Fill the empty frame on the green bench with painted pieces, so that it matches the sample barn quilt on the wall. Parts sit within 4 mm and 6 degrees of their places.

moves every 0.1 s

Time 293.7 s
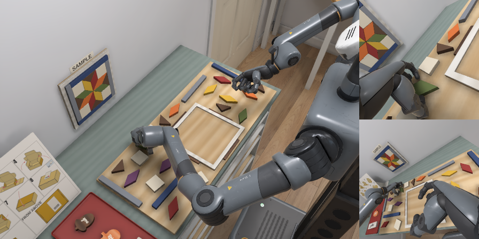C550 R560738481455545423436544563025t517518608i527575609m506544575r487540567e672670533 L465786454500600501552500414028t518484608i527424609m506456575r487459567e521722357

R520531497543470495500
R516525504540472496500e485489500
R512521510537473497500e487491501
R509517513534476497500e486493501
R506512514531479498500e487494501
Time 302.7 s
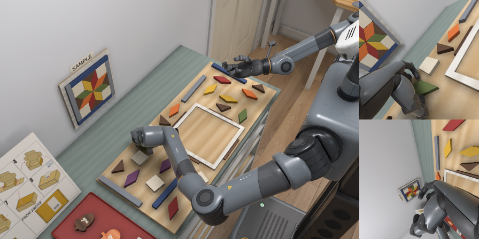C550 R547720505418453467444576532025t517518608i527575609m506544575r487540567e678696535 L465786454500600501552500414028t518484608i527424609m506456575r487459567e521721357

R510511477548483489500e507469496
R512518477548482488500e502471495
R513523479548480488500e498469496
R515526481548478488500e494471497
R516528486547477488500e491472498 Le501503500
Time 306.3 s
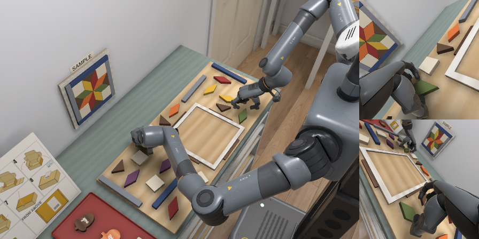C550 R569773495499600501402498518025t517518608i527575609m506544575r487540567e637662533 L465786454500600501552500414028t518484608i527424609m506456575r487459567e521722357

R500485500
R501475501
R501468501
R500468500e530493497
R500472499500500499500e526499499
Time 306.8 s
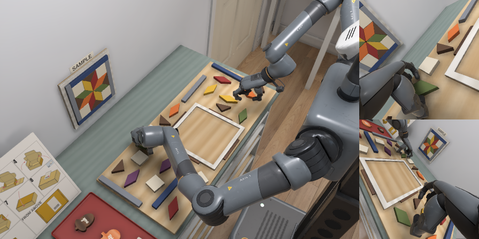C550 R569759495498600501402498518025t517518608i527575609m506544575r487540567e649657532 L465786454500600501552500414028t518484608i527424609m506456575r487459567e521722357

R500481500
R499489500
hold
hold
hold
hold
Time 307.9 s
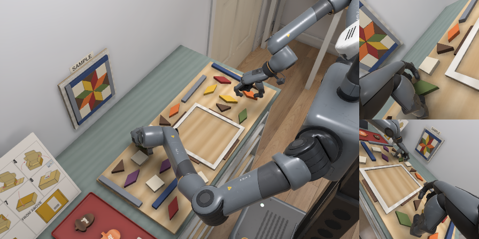C550 R569754494497599487403500525025t517518608i527575609m506544575r487540567e660661533 L465786454500600501552500414028t518484608i527424609m506456575r487459567e521722357

R499492496474513505500
R494487497470516508500
R489483500467519512500e535532498
R485479506465521515500e536540496
R483475514464524517500e537546493
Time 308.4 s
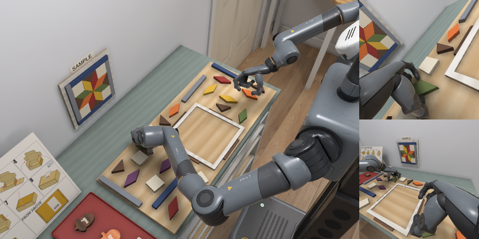C550 R564746493469575442415505552025t517518608i527575609m506544575r487540567e679677532 L465786454500600501552500414028t518484608i527424609m506456575r487459567e521722357

R483476524464526518500e532550489
R486480531465527518500e528551487
R489487538467528517500
R493495540470528514500e520549481
R497504538472527511500e512542482
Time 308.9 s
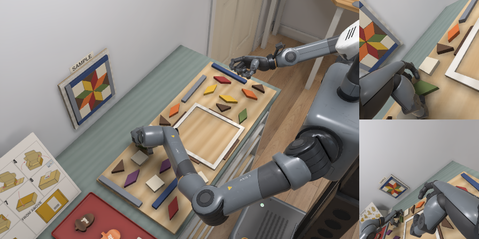C550 R556736510422518440445525579025t517518608i527575609m506544575r487540567e693704524 L465786454500600501552500414028t518484608i527424609m506456575r487459567e521722357

R500512534476524508500e508538482
R502516526480520506500e505533483
R502516519484516504500e503526486
R502514513488511502500e501518490
R501509507493507500500e500511494
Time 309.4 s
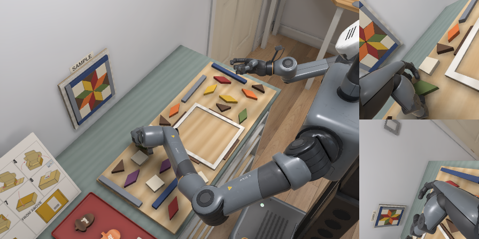C550 R557742524406493468468549581025t517518608i527575609m506544575r487540567e695721516 L465786454500600501552500414028t518484608i527424609m506456575r487459567e521722357

R501503502497503500500e500503498
hold
R500500500
hold
hold
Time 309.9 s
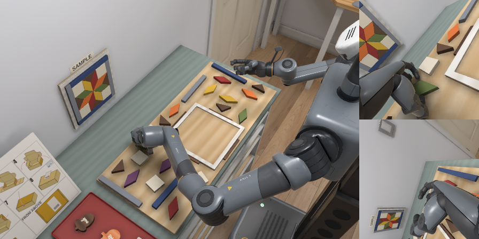C550 R557743524405492470470551581025t517518608i527575609m506544575r487540567e695721515 L465786454500600501552500414028t518484608i527424609m506456575r487459567e521722357

R500498499501499500500
R501494496505496499500
R501489492510492498500
R501484487516487497500e501475511
R502484479521482495500e498467514
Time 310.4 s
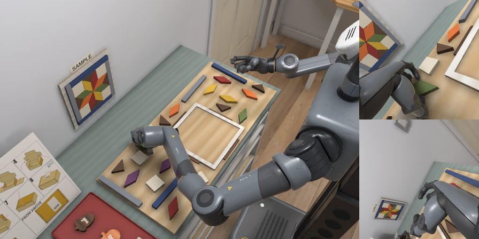C550 R557738520410502456460537584025t517518608i527575609m506544575r487540567e696715518 L465786454500600501552500414028t518484608i527424609m506456575r487459567e521722357

R503487472525478491500e497460515
R505494465529474488500e492454516
R508503460532471485500e487451518
R512514462535470482500e481453516
R515521467536470479500
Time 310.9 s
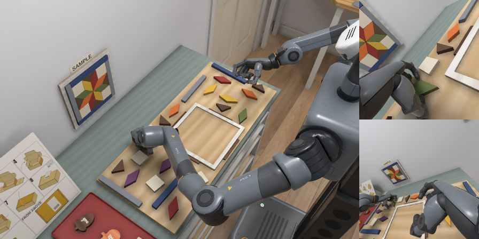C550 R563741500447556436427509567025t517518608i527575609m506544575r487540567e690690527 L465786454500600501552500414028t518484608i527424609m506456575r487459567e521722357

R517525475537471479500e468455514
R517525483538473481500e463458512
R513521490537476484500
R507515496534480487500e458469508
R502509499530483491500e463476505
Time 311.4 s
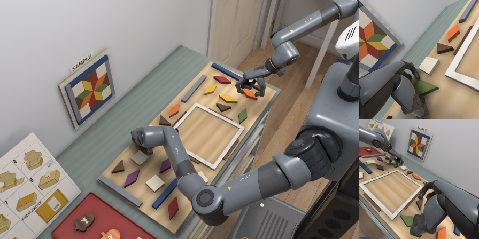C550 R570753495493597476406502533025t517518608i527575609m506544575r487540567e671669533 L465786454500600501552500414028t518484608i527424609m506456575r487459567e521722357

R498505498524486495500e467483503
R496501499519489498500e472487501
R496500499514492499500e480491501
R497499499508495500500
hold
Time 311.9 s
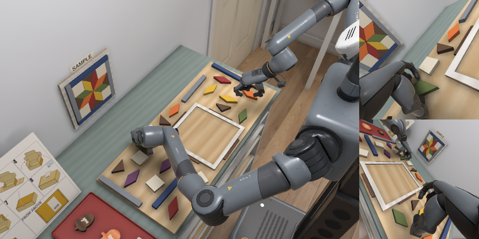C550 R569754495499600502402498518025t517518608i527575609m506544575r487540567e659663534 L465786454500600501552500414028t518484608i527424609m506456575r487459567e521722357

hold
hold
R500507500
R500516500e483493499
R500526500e470489497
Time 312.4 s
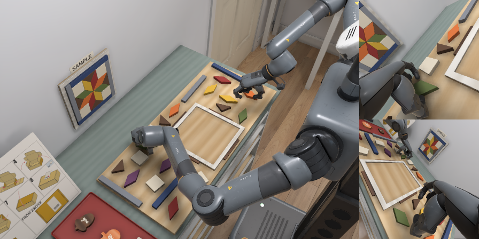C550 R569759496499600501402498518025t517518608i527575609m506544575r487540567e655662534 L465786454500600501552500414028t518484608i527424609m506456575r487459567e521722357

R499532500e461490496
R500533499e461496497
R500529499e469504499
R500519500e482507501
R501510500e491505501
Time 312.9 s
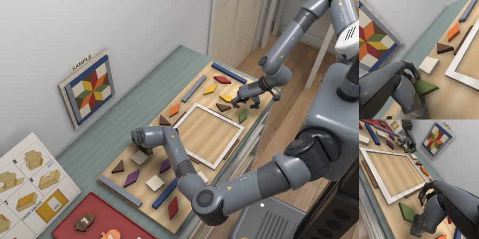C550 R568773495499600501402499518025t517518608i527575609m506544575r487540567e638661533 L465786454500600501552500414028t518484608i527424609m506456575r487459567e521722357

R501504500
L501500500
hold
hold
hold
R500493500
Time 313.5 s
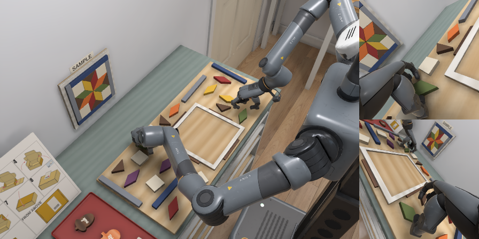C550 R569773495499600502402498518025t517518608i527575609m506544575r487540567e637662533 L465786454500600501552500414028t518484608i527424609m506456575r487459567e521722357

R500485500
R501475501
R501468501
R500468500e530493497
R500472499e527499499
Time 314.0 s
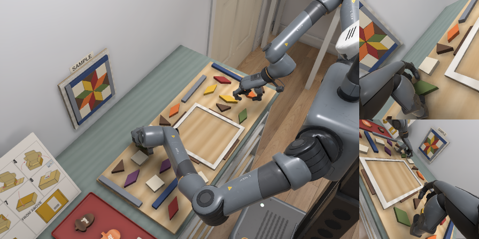C550 R569759495498600502402498518025t517518608i527575609m506544575r487540567e649657532 L465786454500600501551500414028t518484608i527424609m506456575r487459567e521722357

R500481500
R499489500
hold
R500499500
hold
hold
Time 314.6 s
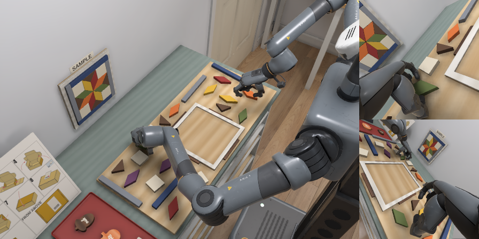C550 R569755495498600501402498518025t517518608i527575609m506544575r487540567e655657532 L465786454500600501552500414028t518484608i527424609m506456575r487459567e521722357

hold
R500500500499501500500
R499499499497502501500
R499498498494504501500e505501500
R499497496490506502500e507501499
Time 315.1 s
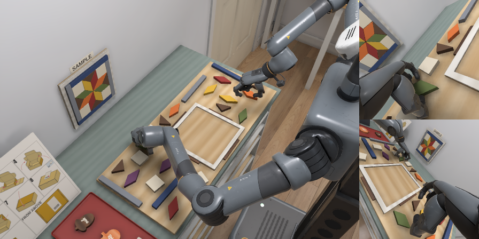C550 R568754495497600495402498522025t517518608i527575609m506544575r487540567e656658532 L465786454500600501552500414028t518484608i527424609m506456575r487459567e521722357

R498496495486508504500e510503500
R496493494483510505500e513505501
R494490493479512505500e515507501
R492487491475514507500e516509501
R490483490472515508500e518512501
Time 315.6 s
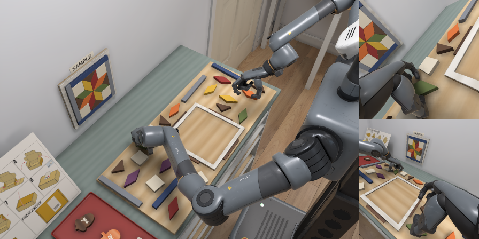C550 R565749489481590460410500543025t517518608i527575609m506544575r487540567e663660532 L465786454500600501552500414028t518484608i527424609m506456575r487459567e521722357

R488478490468516509500e519515502
R485472491464517511500e518518502
R483467492461517512500e517520503
R482462495457517513500
R482457500454517514500e514528505
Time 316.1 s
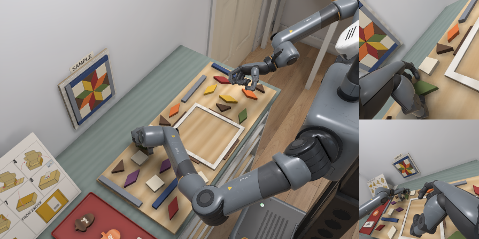C550 R555730484448538424425521562025t517518608i527575609m506544575r487540567e672670533 L465786454500600501552500414028t518484608i527424609m506456575r487459567e521722357

R483453505451516515500e512532506
R485451509449514516500e508533507
R488454516447513515500e503535506
R491458521445511515500e498537506
R494465525444509516500e493538507
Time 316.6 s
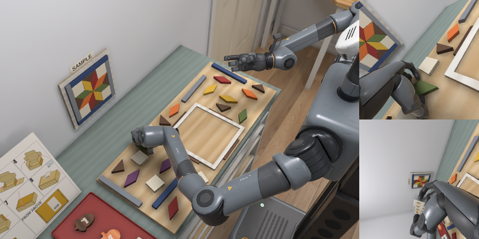C550 R548702493433449446426553541025t517518608i527575609m506544575r487540567e675687536 L465786454500600501552500414028t518484608i527424609m506456575r487459567e521722357

R496474527445508516500e487538508 Le500501501
R496484527446506514500e482537507
R497494525447505513500e477533507
R497505521449504512500e472531506
R496514515452503510500e470526506
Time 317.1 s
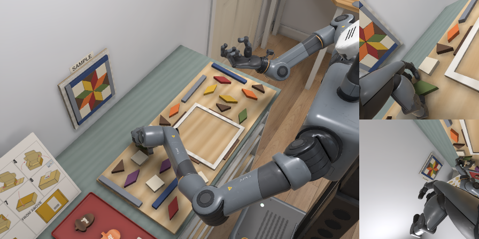C550 R546697508450417524414550494025t517518608i527575609m506544575r487540567e665705540 L465786454500600501552500414028t518484608i527424609m506456575r487459567e521722357

R496521508456502508500e467522504
R496527502460502507500e465518504
R496530497463502505500e463515502
R498531493467502503500e464511500
R500531489472503502500e464507500
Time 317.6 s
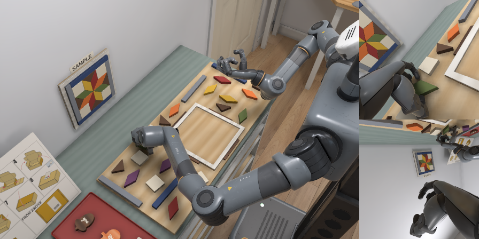C550 R545712510459443572409529471025t517518608i527575609m506544575r487540567e646714542 L465786454500600501552500414028t518484608i527424609m506456575r487459567e521722357

R502530487476503501500e465504499
R503528487480503501500e467502498
R505525488484503500500e471499498
R506522489487503500500e473498497
R506518490490503500500e475497497
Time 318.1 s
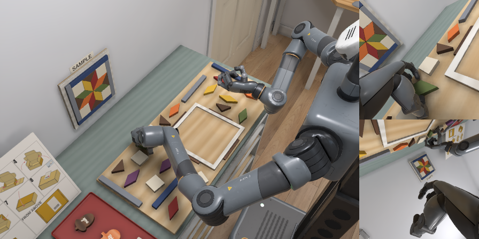C550 R547728503465472589406515468025t517518608i527575609m506544575r487540567e629714541 L465786454500600501552500414028t518484608i527424609m506456575r487459567e521722357

R506515492492503500500e479497497
R506512494494502500500e483496497
R505509495496502500500e486497498
R504506497497502499500e490498498
R503503498e494498499
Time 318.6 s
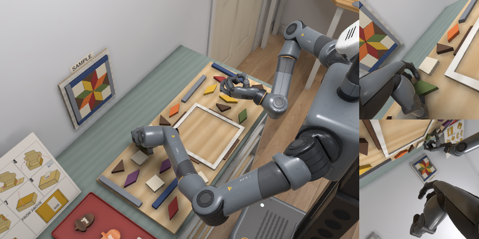C550 R550734501468479592405513470025t517518608i527575609m506544575r487540567e621713540 L465786454500600501552500414028t518484608i527424609m506456575r487459567e521722357

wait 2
R500500500
R499500500
R493500498502503501500e493509495
R485499495503507501500e485521488
R480499494503511499500e481529481
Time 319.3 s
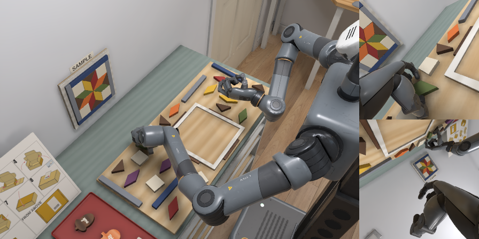C550 R547733500473477594404513475025t517518608i527575609m506544575r487540567e617716537 L465786455500600501552501414028t518484608i527424609m506456575r487459567e521722357

R481499494502512498500e482530479
R486499495501511498500e486525481
R493500497500507498500e492515488
R498500499e497504496
R500500500
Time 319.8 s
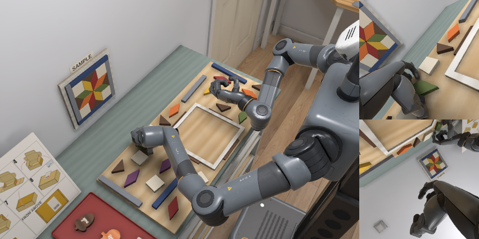C550 R542733497487476596402517491025t517518608i527575609m506544575r487540567e610727529 L465786454500600501552500414028t518484608i527424609m506456575r487459567e521722357

hold
hold
hold
R500499501
R499498503501499499500e506502502
R497498505501498499500e510504503
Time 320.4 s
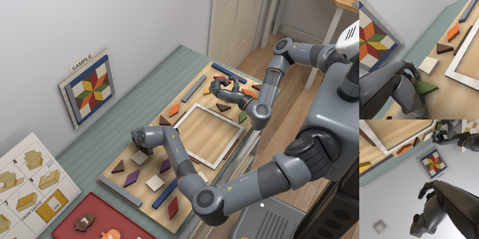C550 R541733498486476596402517491025t517518608i527575609m506544575r487540567e611727530 L465786454500600501552500414028t518484608i527424609m506456575r487459567e521722357

R495497508502497498500e514504504
R494495511503496498500e517503505
R494493513503496498500e521504506
R494492515505495497500e525504507
R494489517507494497500e529503507
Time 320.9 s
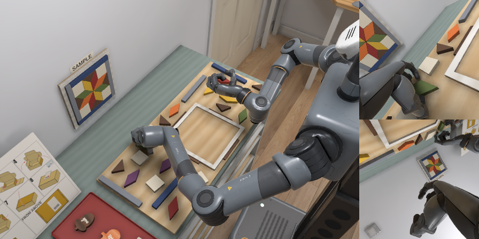C550 R538730504479472594404522485025t517518608i527575609m506544575r487540567e621729533 L465786454500600501552500414028t518484608i527424609m506456575r487459567e521722357

R496487519510493496500e534502508
R497484520513492496500e537501507
R499482520516492496500e540498507
R501479518520491495500e542495506
R503479515524490493500e544491505
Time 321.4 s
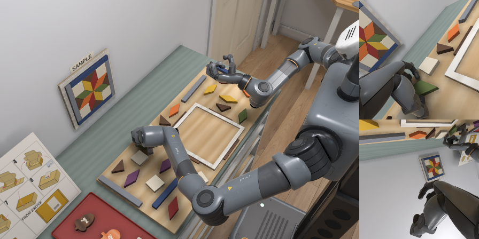C550 R536720514463452580409535479025t517518608i527575609m506544575r487540567e641729536 L465786454500600501552500414028t518484608i527424609m506456575r487459567e521722357

R505478512529490492500e546487504
R509475509534491491500e546483501
R512473508539494491500e545479500
R514473504543496491500e541475499
R514477498546496490500e538472498
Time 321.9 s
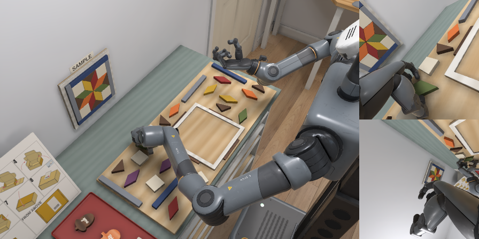C550 R540706517444424532419559499025t517518608i527575609m506544575r487540567e665719536 L465786454500600501552500414028t518484608i527424609m506456575r487459567e521722357

R512485490549495488500e534469497
R510494483551494487500e529465497
R509503477552493485500e523464496
R509513474553491484500e518461496
R509523473553489483500e513461497
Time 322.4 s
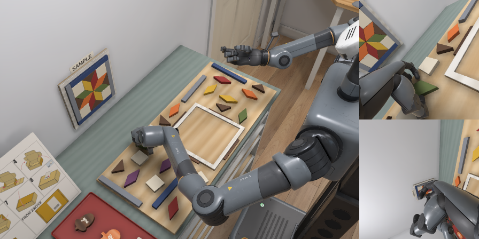C550 R546705506425449457433556549025t517518608i527575609m506544575r487540567e679700534 L465786454500600501551500414028t518484608i527424609m506456575r487459567e521722357

R510531473552487482500e507461497
R513537476550486481500e501461496
R515541480549484481500e495462497
R517542484548482482500e490465499
R518540488545481483500e485468499
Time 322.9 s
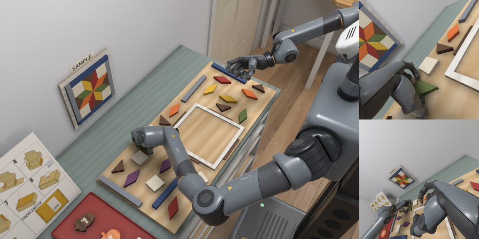C550 R553728493439534428431522569025t517518608i527575609m506544575r487540567e679680533 L465786454500600501552500414028t518484608i527424609m506456575r487459567e521722357

R518537493542481484500e483470500
R518534496539481486500e480475501
R517528499536481487500e480477502
R515523501532482488500e480482501
R513519502528483490500e481486501
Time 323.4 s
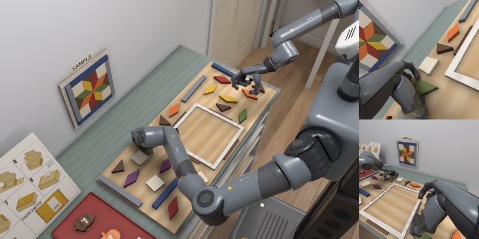C550 R564747492477588459412500548025t517518608i527575609m506544575r487540567e670668533 L465786454500600501552500414028t518484608i527424609m506456575r487459567e521722357

R510515502525484492500e481489501
R507510502522486493500e482491501
R505508502519488494500e484494502
R504505502515490495500e486496501
R503504501512492496500e488496501
